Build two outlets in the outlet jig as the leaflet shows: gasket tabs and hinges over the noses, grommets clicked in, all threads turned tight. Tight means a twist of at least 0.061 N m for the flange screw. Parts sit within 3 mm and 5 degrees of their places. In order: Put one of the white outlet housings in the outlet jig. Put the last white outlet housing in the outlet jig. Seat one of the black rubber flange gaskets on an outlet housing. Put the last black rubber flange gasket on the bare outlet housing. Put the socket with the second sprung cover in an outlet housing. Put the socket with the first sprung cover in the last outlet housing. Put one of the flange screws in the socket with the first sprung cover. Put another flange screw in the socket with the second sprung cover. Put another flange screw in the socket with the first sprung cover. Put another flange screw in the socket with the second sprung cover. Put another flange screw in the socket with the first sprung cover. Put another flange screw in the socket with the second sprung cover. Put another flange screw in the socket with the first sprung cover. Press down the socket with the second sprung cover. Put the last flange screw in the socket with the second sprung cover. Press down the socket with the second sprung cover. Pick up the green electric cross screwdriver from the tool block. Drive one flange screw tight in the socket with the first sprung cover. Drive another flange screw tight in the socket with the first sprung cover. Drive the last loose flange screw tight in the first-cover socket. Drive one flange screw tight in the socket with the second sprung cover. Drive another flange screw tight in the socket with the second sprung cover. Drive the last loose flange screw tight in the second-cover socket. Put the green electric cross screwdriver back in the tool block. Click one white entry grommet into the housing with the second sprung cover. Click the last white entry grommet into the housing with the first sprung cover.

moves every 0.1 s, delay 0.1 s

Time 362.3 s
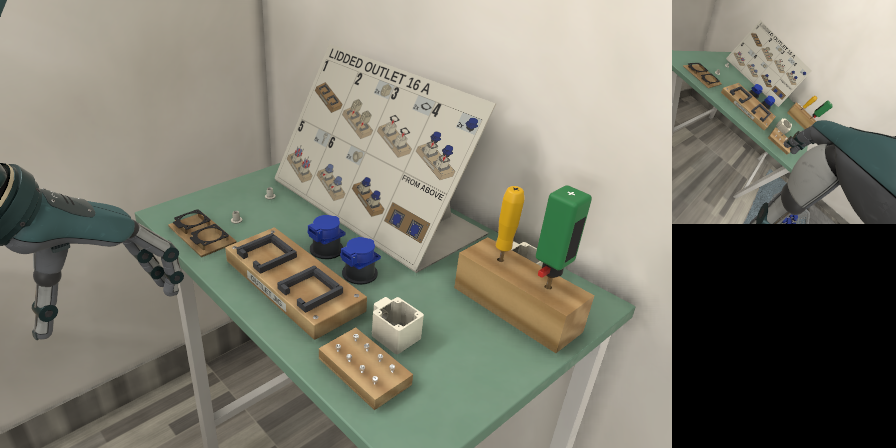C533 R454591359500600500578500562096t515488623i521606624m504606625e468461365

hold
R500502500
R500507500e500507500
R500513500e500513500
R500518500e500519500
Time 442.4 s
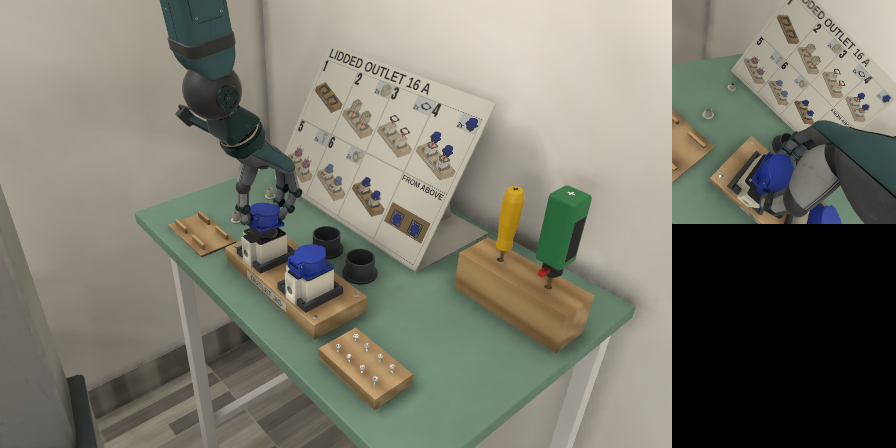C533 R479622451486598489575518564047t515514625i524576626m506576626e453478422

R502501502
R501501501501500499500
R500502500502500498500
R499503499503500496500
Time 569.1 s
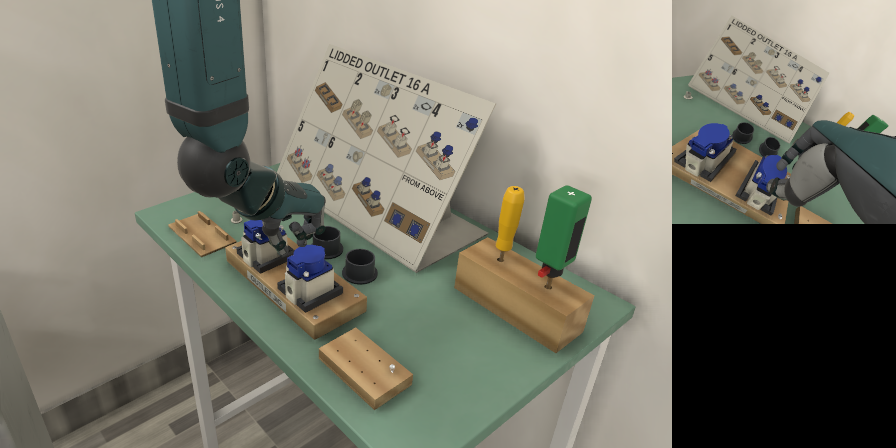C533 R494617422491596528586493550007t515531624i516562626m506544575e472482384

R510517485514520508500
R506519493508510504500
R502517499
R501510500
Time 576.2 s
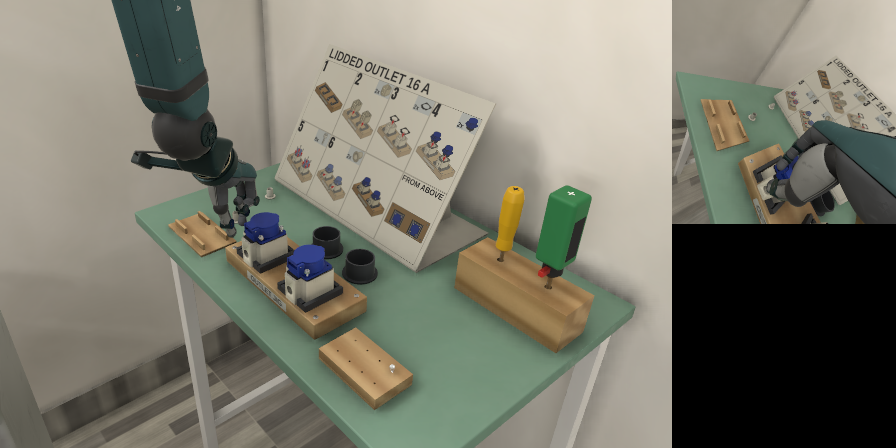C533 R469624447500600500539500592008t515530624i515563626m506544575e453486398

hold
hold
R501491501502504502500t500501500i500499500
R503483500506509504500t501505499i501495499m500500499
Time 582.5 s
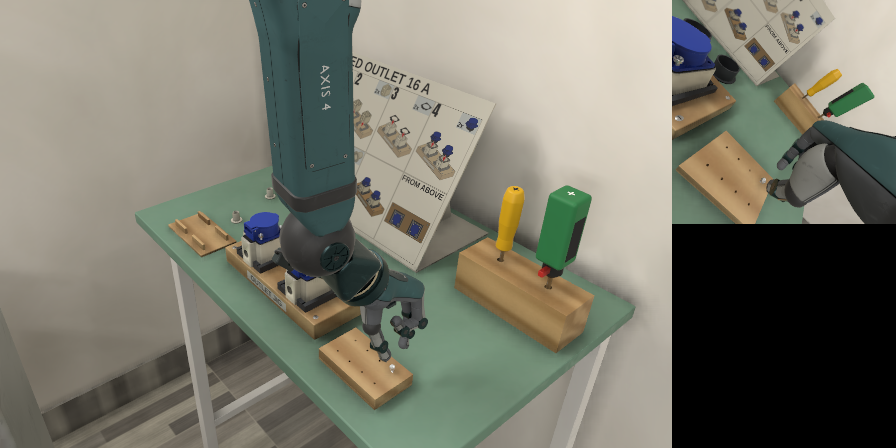C533 R528635390508599491577500564008t515530624i515563625m506544575e492494367

R500509500
R500503500
hold
hold
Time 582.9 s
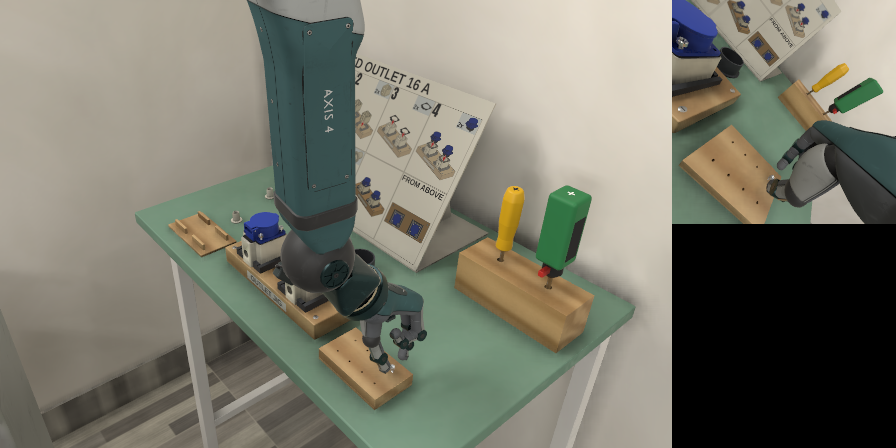C533 R528639390508599491577500563008t515530624i515563625m506544575e494499368

R499503500
R499506500
R499506500
R499504500
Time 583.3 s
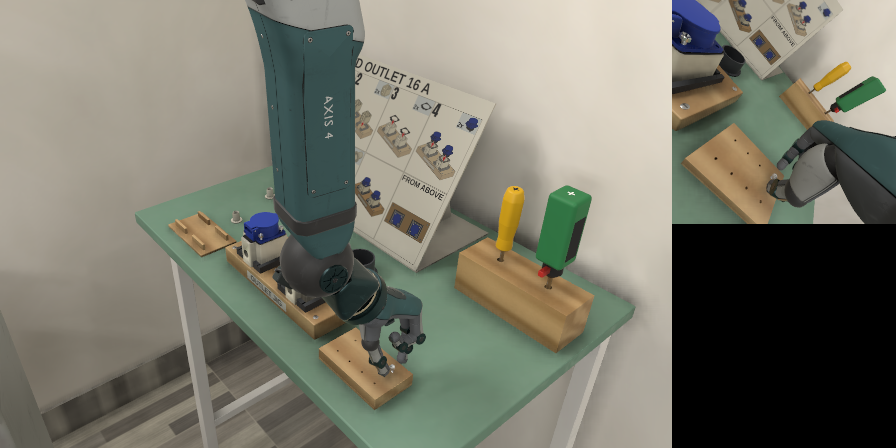C533 R528640390508599491577500563008t515530624i515563625m506544575e494500368

hold
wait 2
Rt500505500i500495500
hold
Rt500505500i500495500
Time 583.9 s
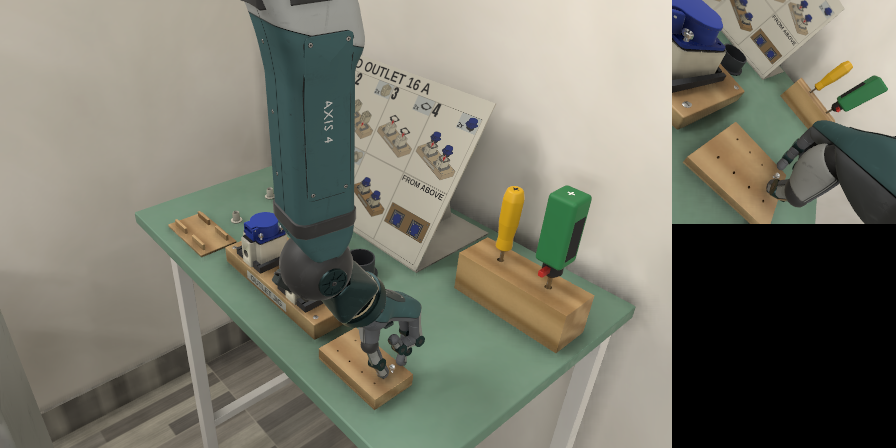C533 R527641390508599491577500563007t515531624i515562626m506544575e494501368

Rt500504500i500496500
Rt500501500i500498500m500500499
Rt500502500i500498500m500499500
Rt500501499i500498499m500500499
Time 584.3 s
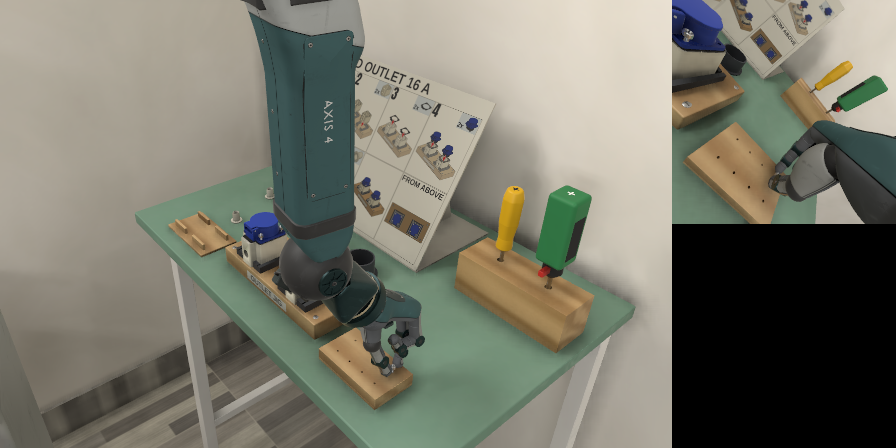C533 R527641390508599491577500563000t515536624i516557626m506544574e494501368

hold
Rt500501500i500498500m500500499
Ri500498500m500500499
hold
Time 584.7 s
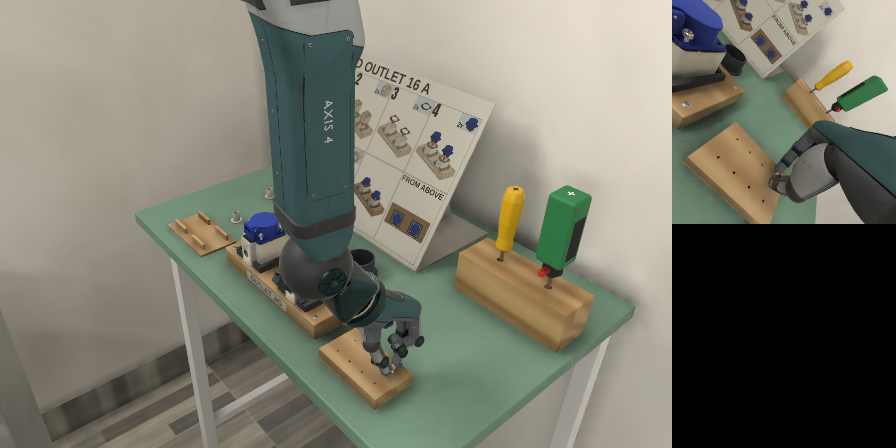C533 R527641390508599491577500563000t515536624i516556626m506544574e494501368

Rm500500499
hold
R500499500
R500497500
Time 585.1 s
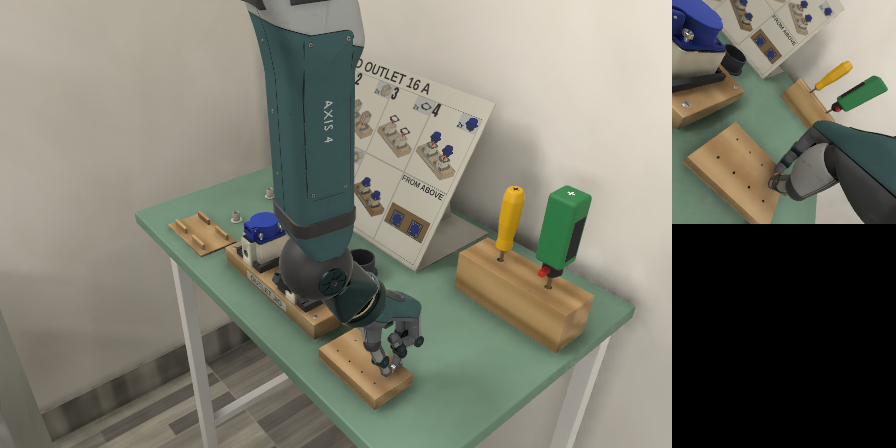C533 R527641390508599491577500563000t515536625i516556626m506544572e494501368

R500496500
R500494500
R500489500
R500485500500501501500
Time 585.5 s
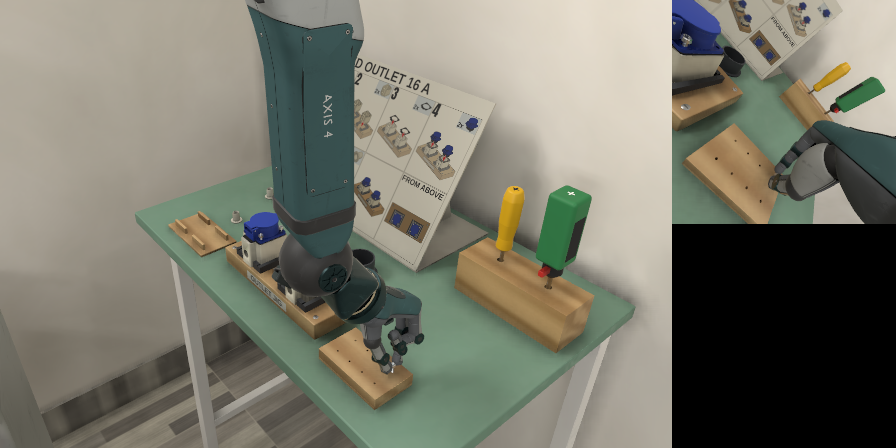C533 R527639390508599491577500563000t515536625i516556626m506544572e494499368

R500485502503507506500
R500487507506516513500
R500489511508524520500
R499491513508532524500
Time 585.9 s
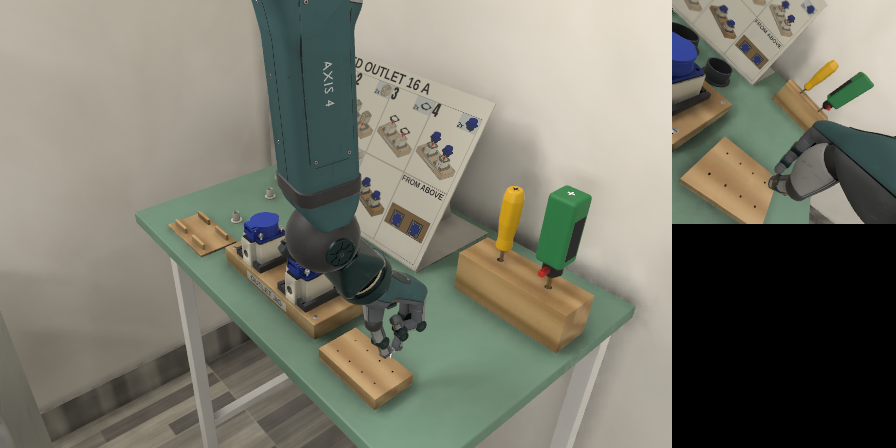C533 R527633392497600495584505554000t515536625i516556626m506544572e492493367

R497493514507537526500t501502499
R495493515504540526500
R494493516501542525500
R492493516498543523500t500501500
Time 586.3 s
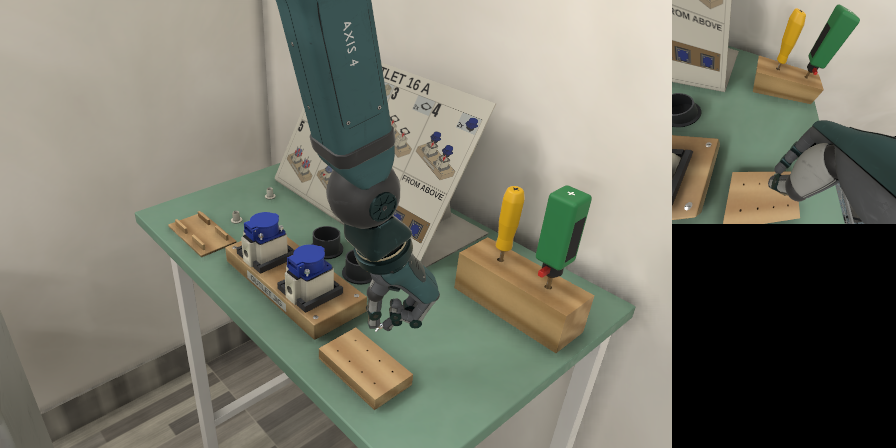C533 R524630399462591516593537506000t515536624i516556626m506544572e490489368

R490493517494543522500
R488492518490543520500
R486491520486543517500
R485489522482543514500
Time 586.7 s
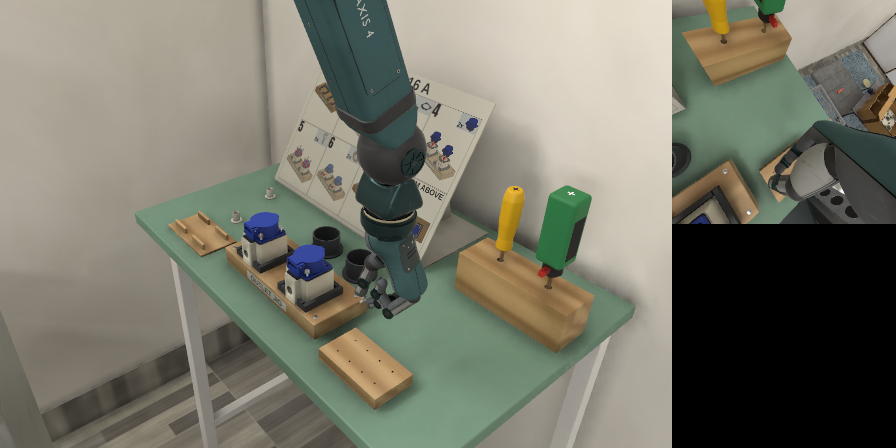C533 R519626407453580538560561448000t515536624i516556626m506544572e487491373

R485489523478541511500
R485488525475538508500
R485489524474533505500
R487490522475528502500
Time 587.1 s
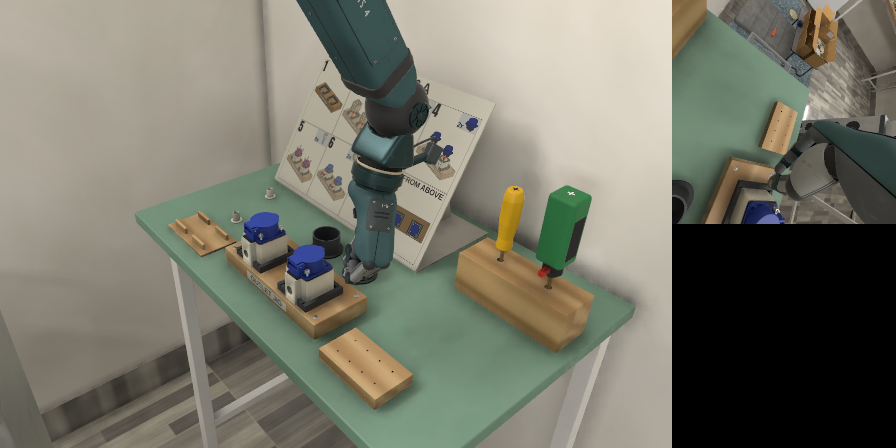C533 R513621417465585538504542409000t515536624i516556626m506544572e483497382

R489494520477523499500
R491498517480518498500
R494505512485512498500t500502500i500499500
R496513506492506499500
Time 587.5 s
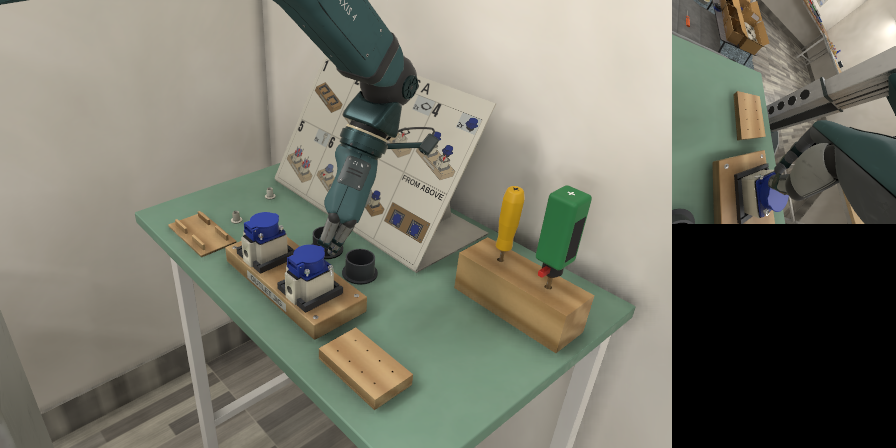C533 R507618425476596517469509405000t515537624i516555625m506544572e478511390

R498513502t500505500i501496500m500500502
hold
Rt499502500i500498500
R500500500500500500500t500502499i500497499m500500499
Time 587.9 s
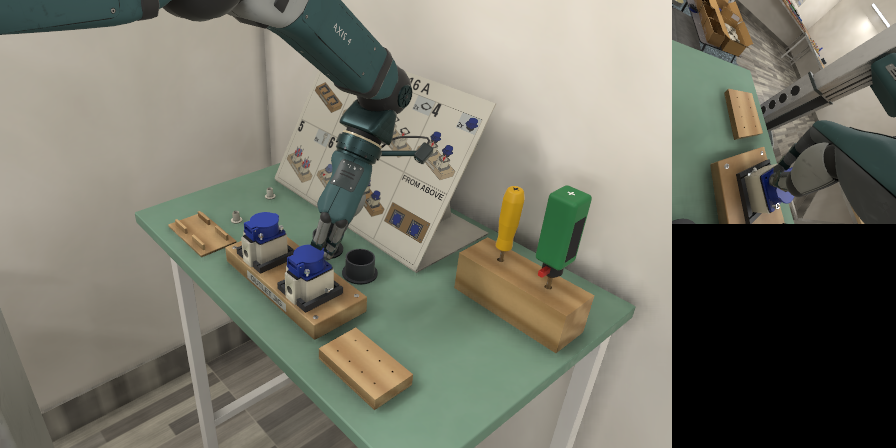C533 R506622427478597511464503407000t515540625i517553626m506544574e477520392

R508495497501500501500t500498500i500501500m500500499
R519489492503500501500t500488500i499512501m500499500
R517489492512492501500t500479500i499521500m500500501
R505494495523479500500t500479499i499523499
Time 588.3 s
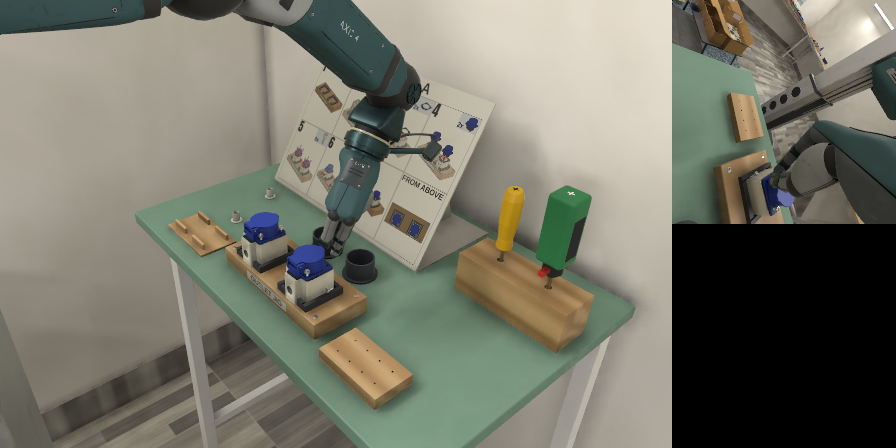C533 R510619426477596514464505407000t515537625i516555626m506544573e479519390

R495497497529469497500t500486500
R490498496530464494500t500493500
R489500496528460491500
R489502495525458488500
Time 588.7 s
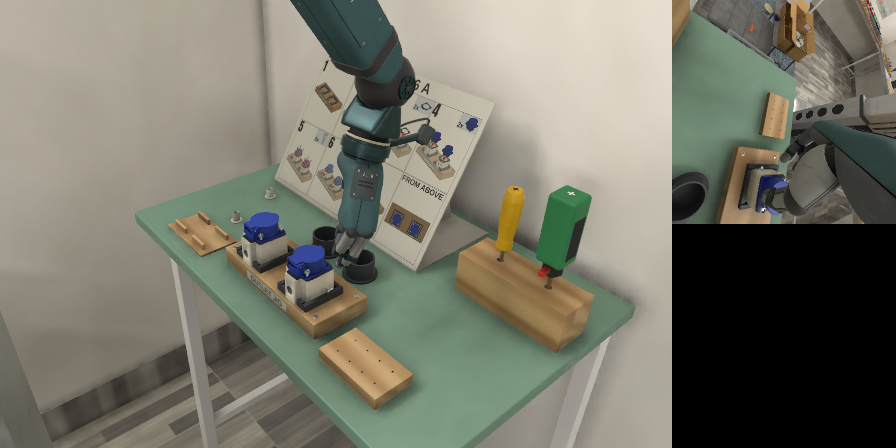C533 R510618425468586539505542410028t515517625i515577625m506544574e479495385

R489504494522458484500
R489505494519458481500
R490507493515458478500
R492510493512458475500
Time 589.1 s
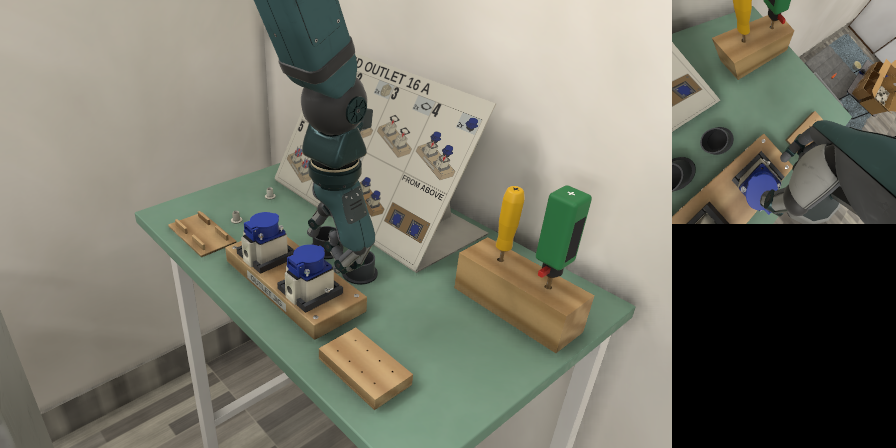C533 R505619422458580543564560452030t515516625i515578625m506544574e476482381

R493511494509460473500
R493511494506463472500
R494511495504468472500
R496511496502473474500
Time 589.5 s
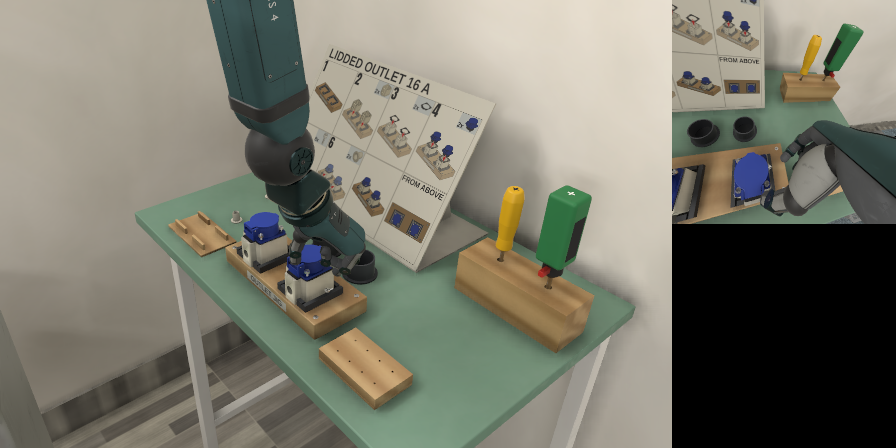C533 R502623419468589532595530511030t515516625i515578625m506544574e477483381

R496513498500478478500
R495516501500483482500
R495518503500489488500
R496517504500494495500
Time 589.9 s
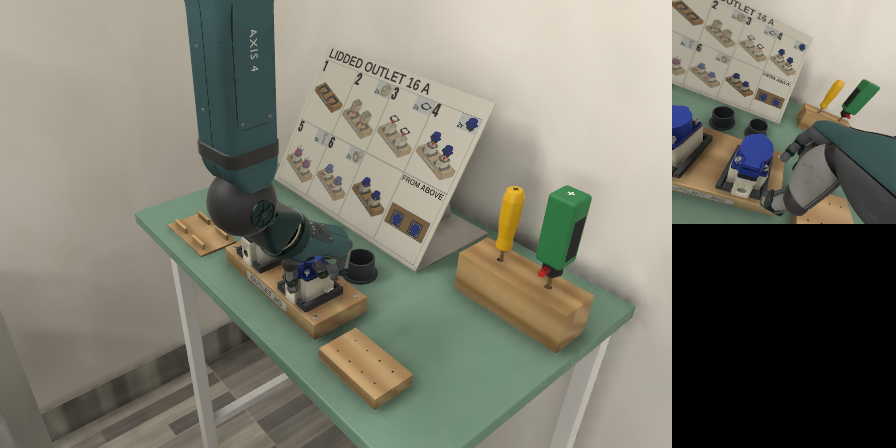C533 R501629417490596526590497544030t515516625i515578625m506544574e479492384

R497511504
hold
hold
hold
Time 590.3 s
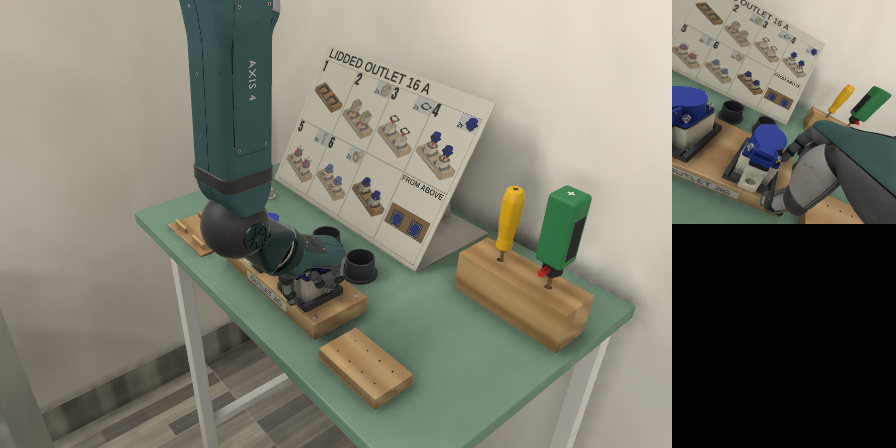C533 R500634419493596526587493549030t515516625i515578625m506544574e479498386

R499501501
R498502502
R499502501
hold
R500501500
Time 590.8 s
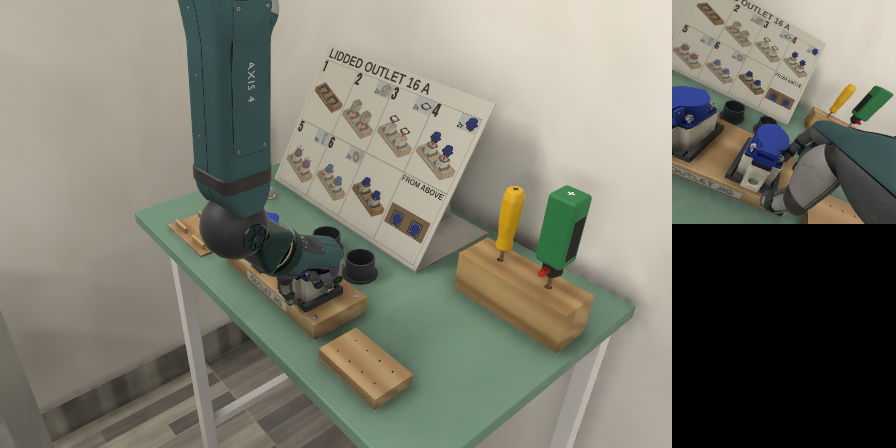C533 R499635419493596526587493549030t515516625i515578625m506544574e479499387

hold
hold
hold
hold
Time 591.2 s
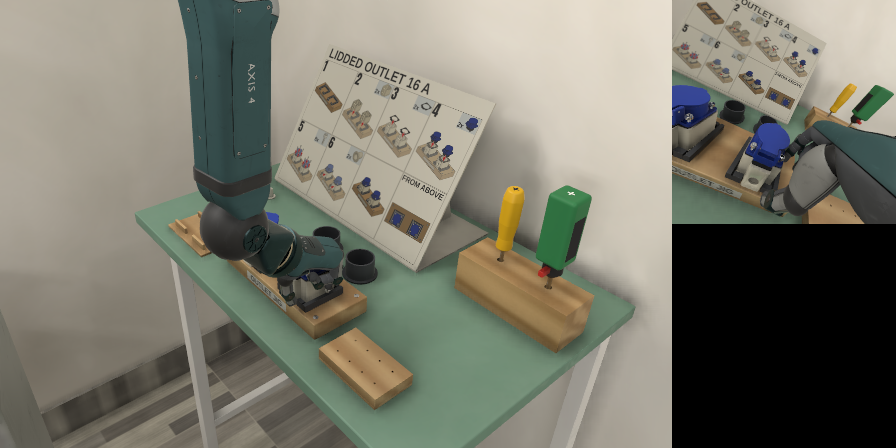C533 R499635419493596526587493549030t515516625i515578625m506544574e479499387

hold
hold
R500501500
hold
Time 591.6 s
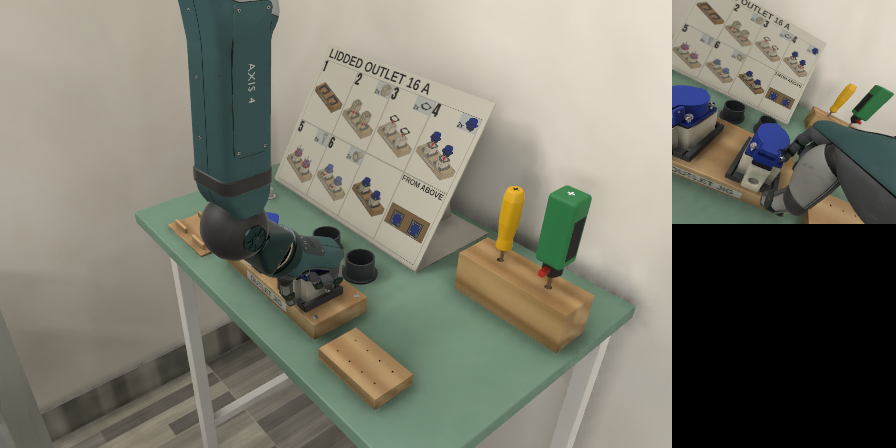C533 R499635419493596526587493549030t515516625i515578625m506544574e479499387

hold
hold
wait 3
R500501500
hold
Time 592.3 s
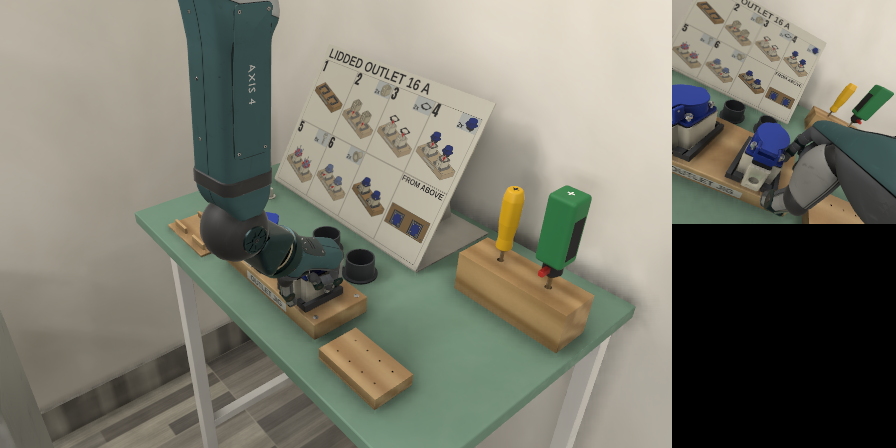C533 R500635419493596526587493549030t515516625i515578625m506544574e479499387

hold
hold
R500501500
R500501499
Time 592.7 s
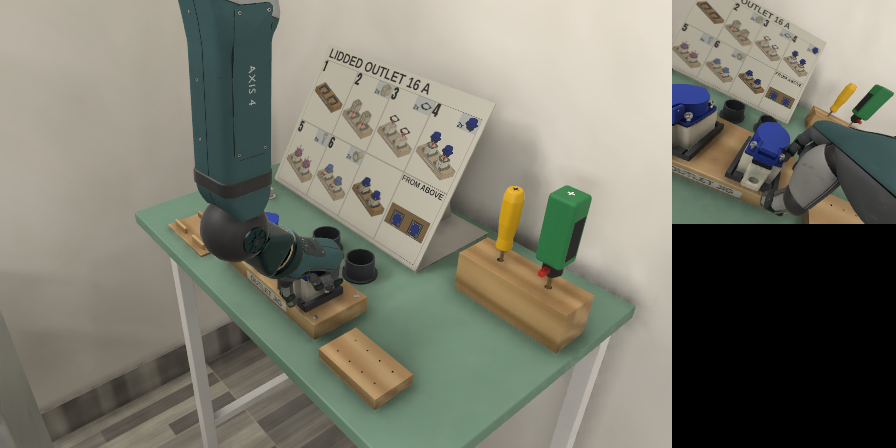C533 R500635419493596526587493549030t515516625i515578625m506544574e479499387

R501501498
R502501498i499500501
R502502498500500499500
hold
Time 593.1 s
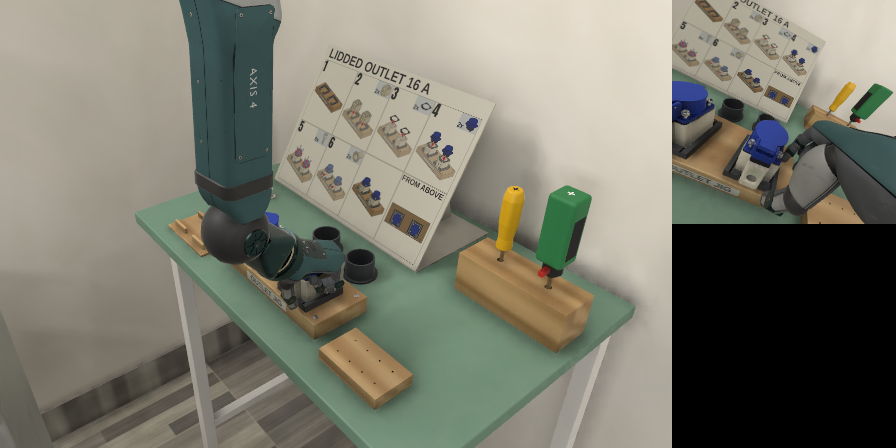C533 R500636418493596526587493549030t515516625i515578626m506544574e479500387

hold
hold
R500497500
R500495501i501500499
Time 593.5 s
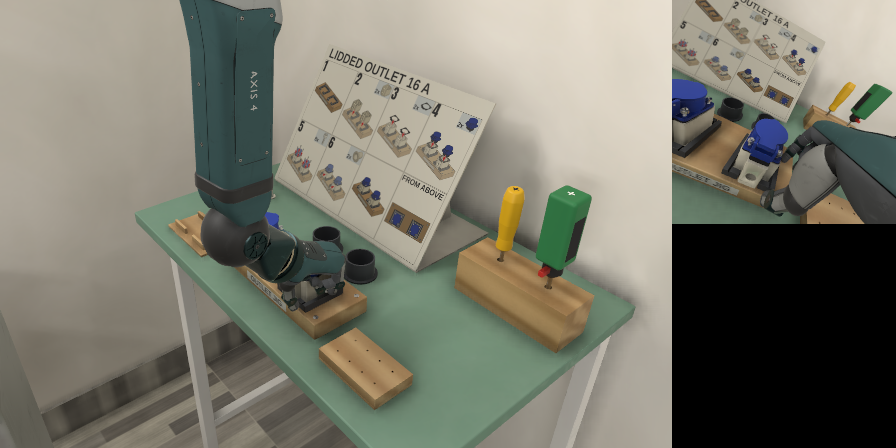C533 R500636418494596526587492549030t515516625i515578626m506544574e480500386

R498496502
R497497503500499501500
R497499503
R499500501
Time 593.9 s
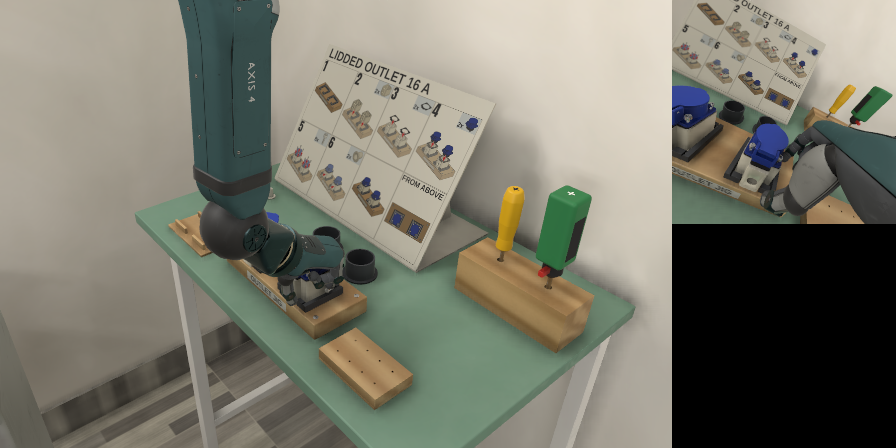C533 R500634419493596526587493549030t515516625i515578625m506544574e479498387

R500500500500500500500
hold
hold
hold
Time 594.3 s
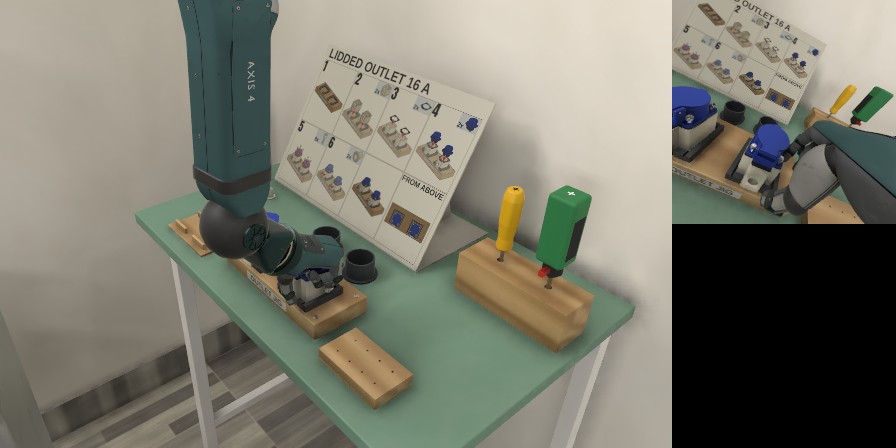C533 R499634419493596526587493549030t515516625i515578625m506544574e478498387

hold
hold
hold
R499501500
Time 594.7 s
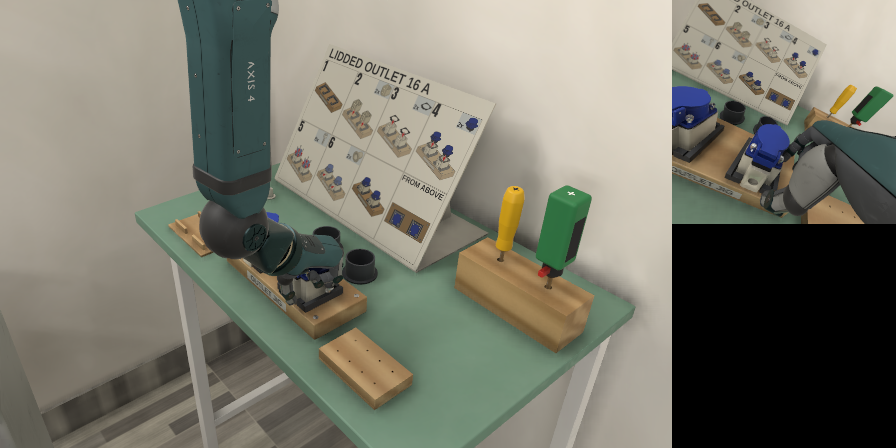C533 R499634419493596526587493549030t515516625i515578625m506544574e478498387

R499502500
R500503500
hold
hold
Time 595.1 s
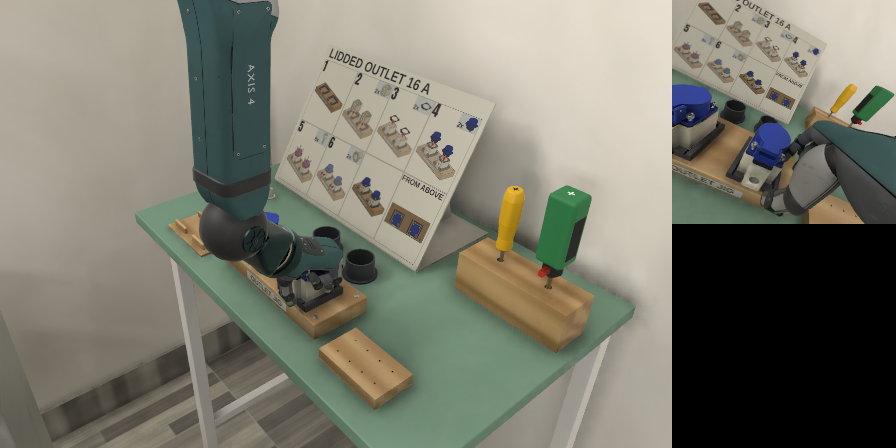C533 R499635419493596526587493549030t515516625i515578625m506544574e479499387

Ri499499501
hold
hold
Ri500499500
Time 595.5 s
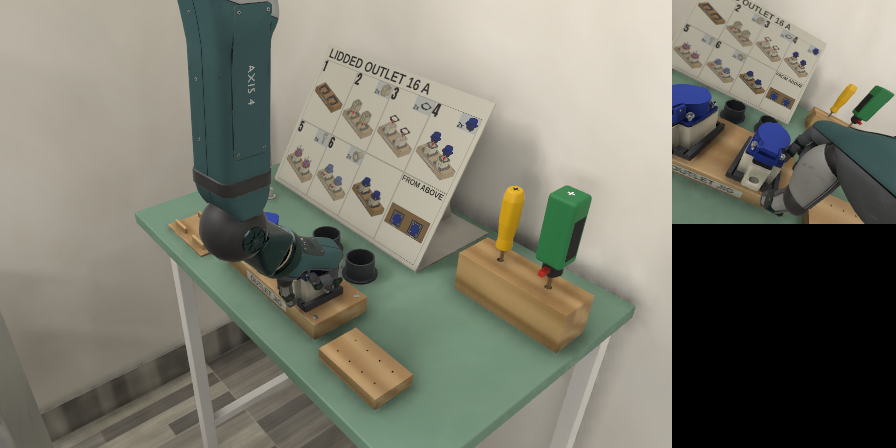C533 R499635419493596526587493549030t515516625i515578626m506544574e479499387

hold
hold
R500501500
R501501499
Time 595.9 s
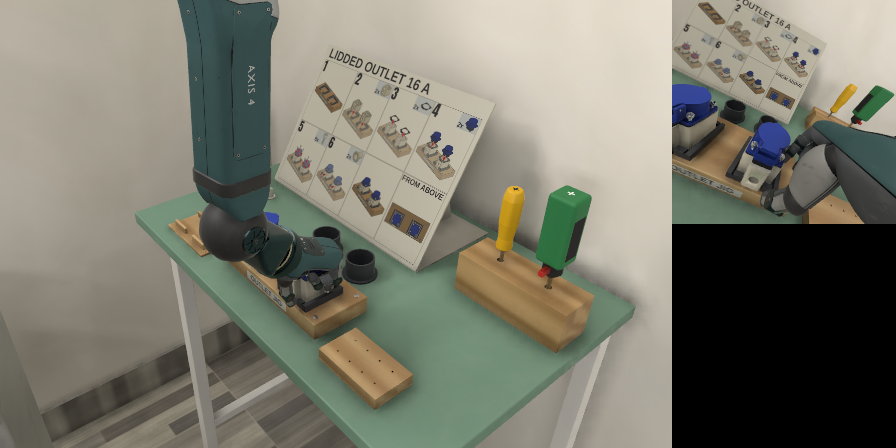C533 R499635419493596526587493549030t515516625i515577626m506544574e479499387

R501501498
R501501499i501501499
R501501499500500500500
hold
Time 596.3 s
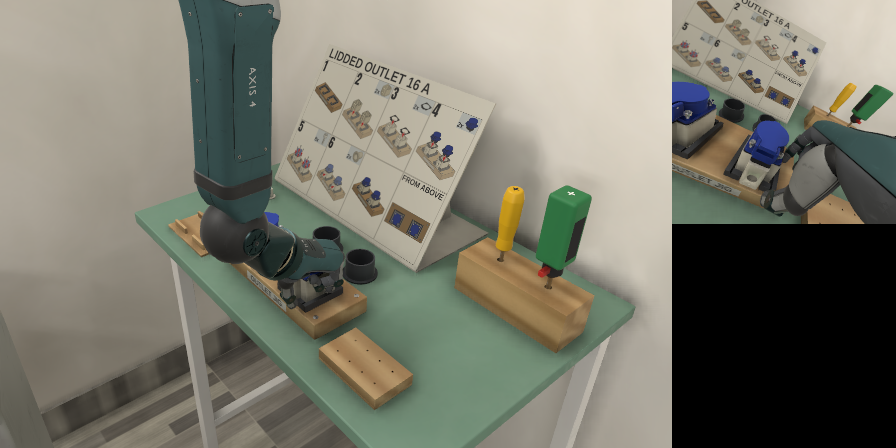C533 R500636418493596526587493549030t515516625i515577625m506544574e479500387

hold
hold
hold
R499497500
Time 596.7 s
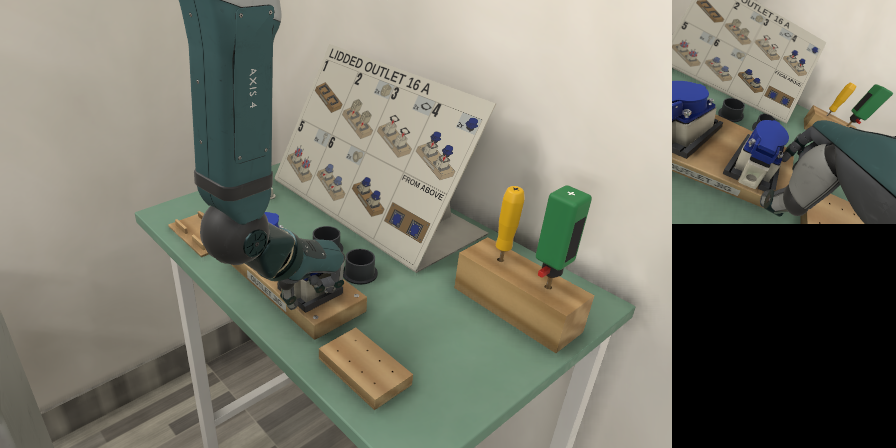C533 R500636418493596526587493549030t515516625i516578625m506544574e479500387

R498495498
R494497496
R491501495
R493505498
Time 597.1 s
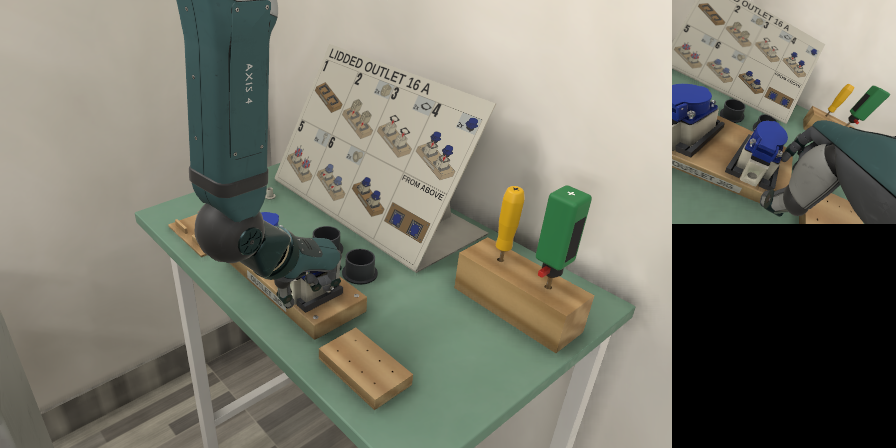C533 R498634417493596526587493549030t515516625i516578625m506544574e479498387

R496506500
R500504501500500500500
R502501502
hold
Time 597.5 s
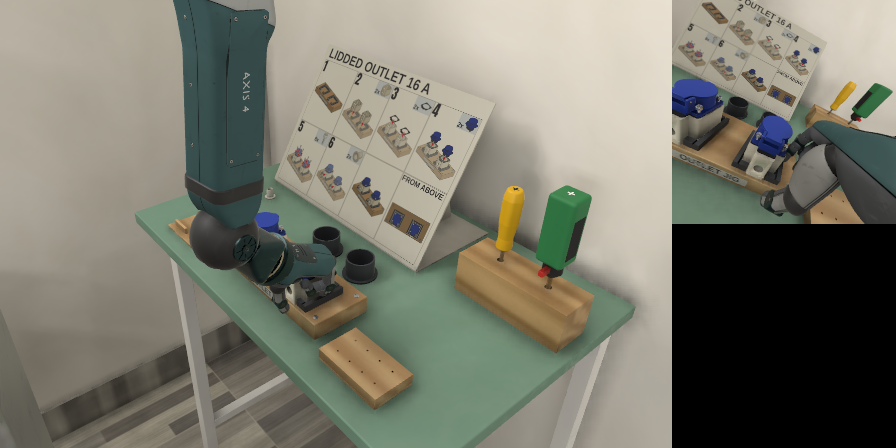C533 R497636417493596526587493550030t515516625i516578625m506544574e479500387

R501500501
hold
R500500500
hold
R501500501
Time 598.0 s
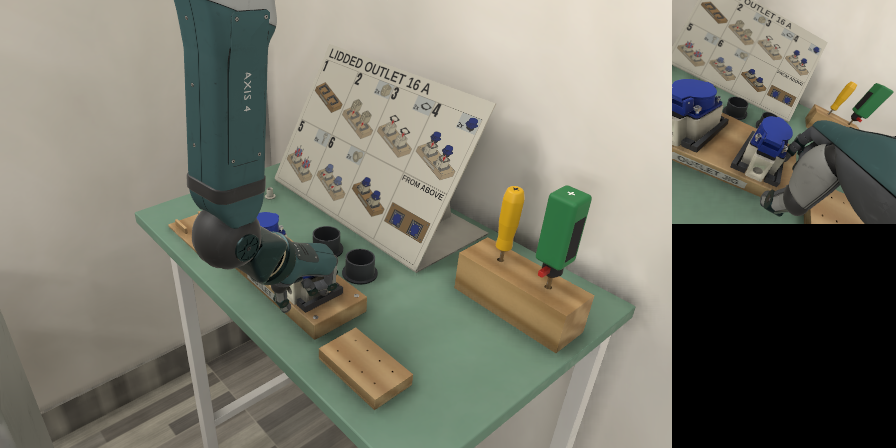C533 R497637417493596526587493550030t515516625i516578625m506544574e479500387

R503500502
R504500503
R504500504
R504500504
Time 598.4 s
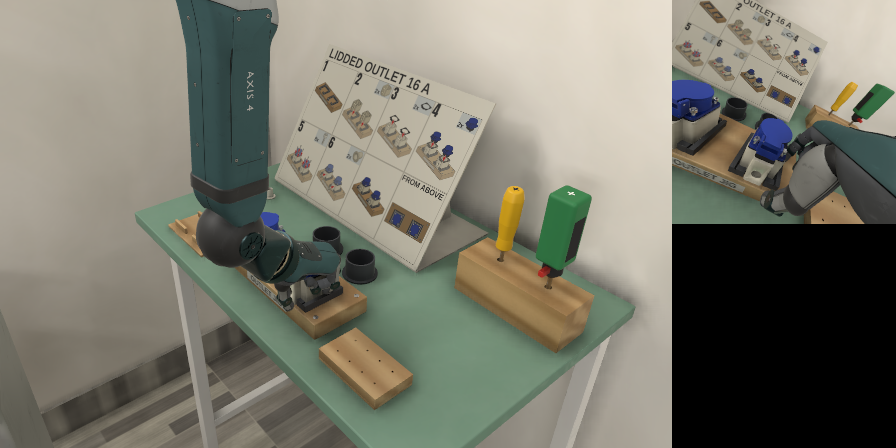C533 R499637419493596526587493549030t515516625i516577625m506544574e479501387

R505500504i499501501
R505500504i499503501
R504500505i499506502
Ri499509502
